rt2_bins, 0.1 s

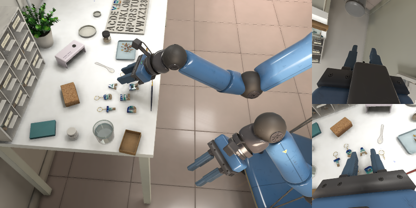R 758 -315 69, 73 -29 -62, -37 -93 0, 35. L 584 84 97, 78 23 -58, -28 96 0, 36. Camera 730 325 798, -8 -57 -82, -99 13 1

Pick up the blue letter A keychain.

0 135 126 119 128 128 128 160 128 128 128 128 128 128 159
